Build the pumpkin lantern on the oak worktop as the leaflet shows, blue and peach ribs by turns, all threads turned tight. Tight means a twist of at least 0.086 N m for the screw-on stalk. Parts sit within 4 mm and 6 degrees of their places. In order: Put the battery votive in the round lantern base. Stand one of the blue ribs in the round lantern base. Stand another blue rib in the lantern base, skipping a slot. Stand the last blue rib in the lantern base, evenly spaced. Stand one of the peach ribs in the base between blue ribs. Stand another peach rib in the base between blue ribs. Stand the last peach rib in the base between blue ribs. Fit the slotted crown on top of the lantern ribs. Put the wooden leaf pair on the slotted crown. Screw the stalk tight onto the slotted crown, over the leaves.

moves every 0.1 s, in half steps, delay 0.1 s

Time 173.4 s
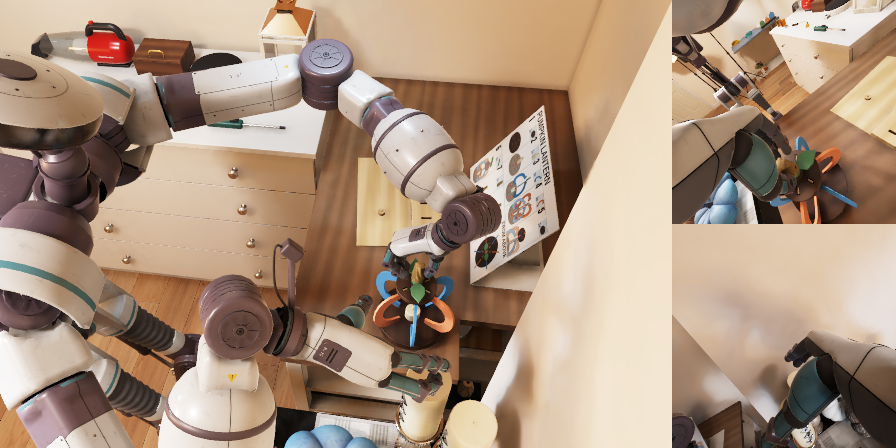C552 R514680346554566551567502426119t521486652i530630654m506630655e432731272 L534756424513599498597487479032t521469653i534417655m509417654e487682501

L501500498500400500500e483508554
L499502497498396499500
L501498498498394499500t500499500e472500573
L503498499497392501500
L503498499498392499500t500499500e463488578
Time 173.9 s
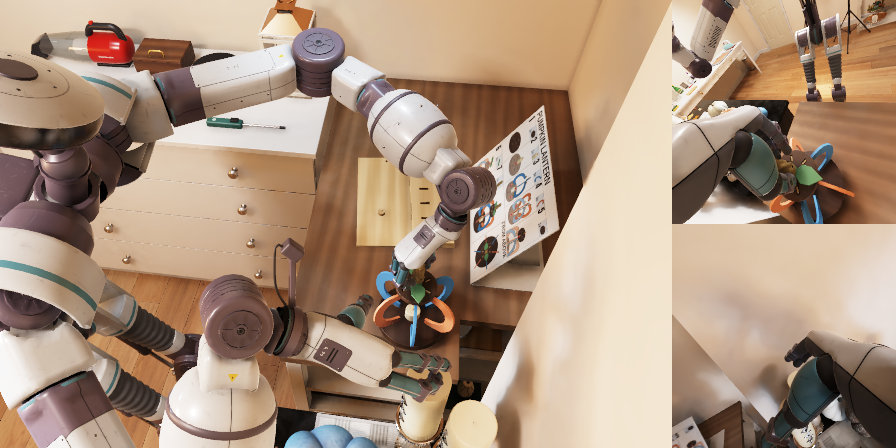C552 R514679346555566552567502426119t521486652i530630654m506630655e432731272 L534755424510599511574485565031t521468653i534417655m509417654e482684514

L500502500498396499500t500499500
L503498499496402498500t500499500e464470565
L503498499496408498500
L502498501498416499500
L502500501498422499500e478456530
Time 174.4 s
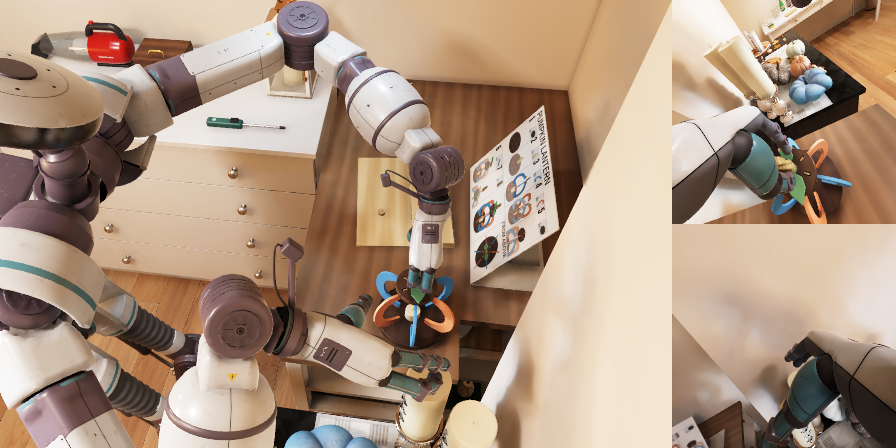C552 R514679346554566552567502426119t521486652i530630654m506630655e432731272 L534755424498599515495485599030t522467653i534417655m509417654e473677530

L503500499499426497500
L502500501499430497500
L502500501499432497500
L501500503501432498500e493482506
L501500503501428498500e499528506
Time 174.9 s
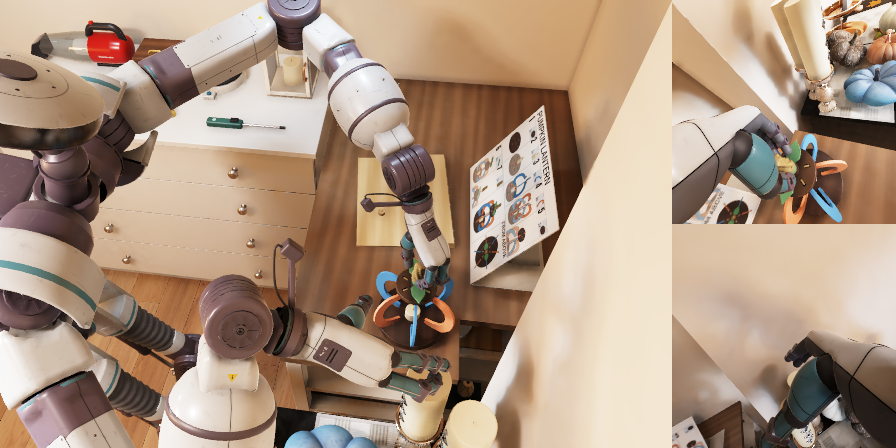C552 R514679346554566551567502426119t521486652i530630654m506630655e432731272 L534755424490599510435485575030t522467653i534417655m509417654e470667534

L501500503501424498500m501500500e504554506
L500504504501418498500
L503498503501414498500
L502498501503408499500e526494457
L500500500504402500500
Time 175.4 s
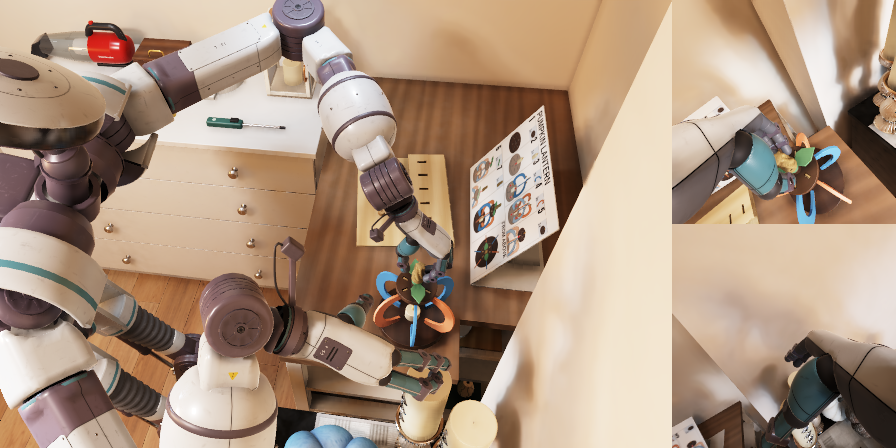C552 R514679346555566551567502426119t521486652i530630654m506630655e433731273 L534756424485599500402485511030t522467653i534417655m510417654e471673533

L499498502504396500500e536496433
L498502504504394500500
L498502504504396500500t500499500i500503500m499502500e536506424
L497504503504400502500t500496500i500506500m499505500
L497498501504408502500i500506500e528514438
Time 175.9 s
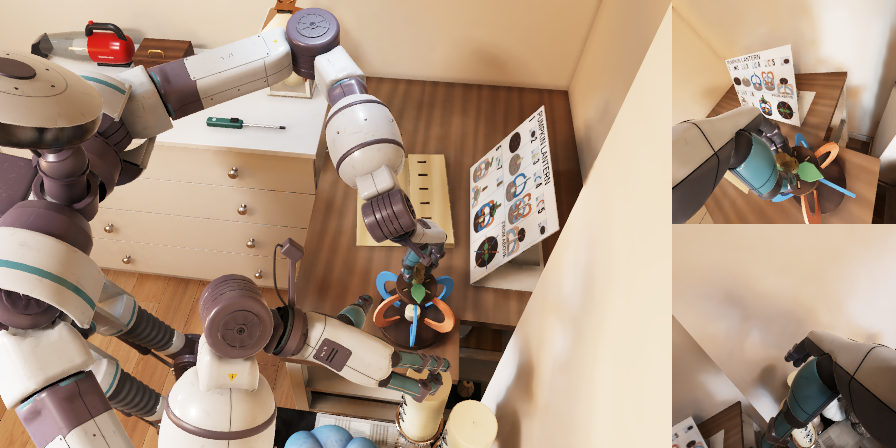C552 R514680346554566551567502426119t521486652i530630654m506630655e432731272 L534756425491599488434485427028t522467653i534418655m509418654e480674518

L497500501504430502500t500496500i500502499m500505500
L498500499504454502500t500501500m500505500e513492466
L498500499502478501500i499499500m500505500
Lm500505500
L497502501502500501500m500505500
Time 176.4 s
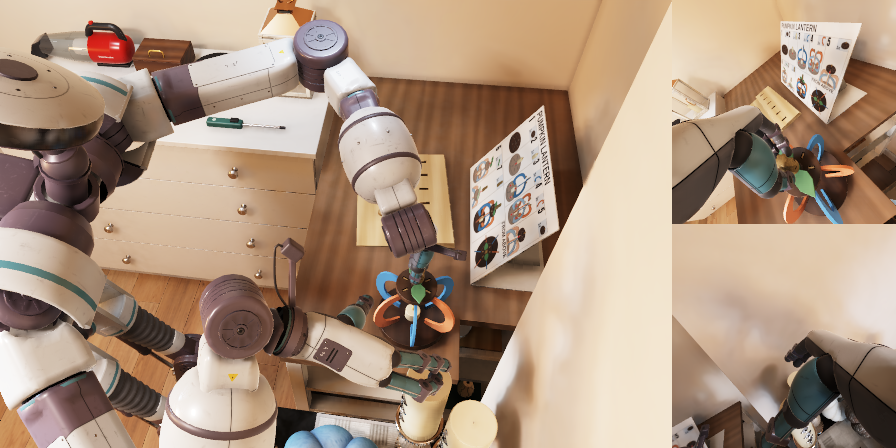C552 R514679346555566551567502426119t521486652i530630654m506630655e433731272 L534755424496599486474486405022t522465653i534420655m509426654e484675508

Lm500505500
Lm500505500
Lm500505500
Lt500496499i500503499m500501499
Lt500493499i500505499m500501498
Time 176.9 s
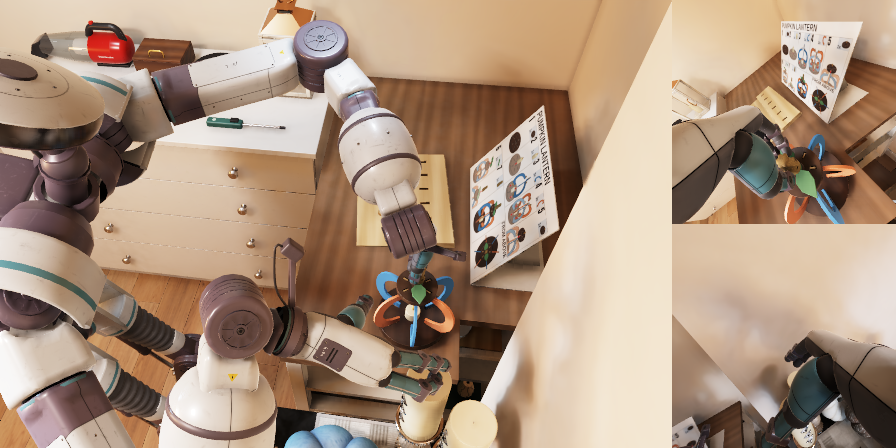C552 R514679346555566551567502426119t521486652i530630654m506630655e432731272 L534756425496599487474486405019t521466653i533420655m509433655e484675507

Lt500494499i500504499m500500499
Lt500495499m500502499
Lt501494499i499504499
L500500500500506500500
L502500501500520500500t501493499i499505499m500502499
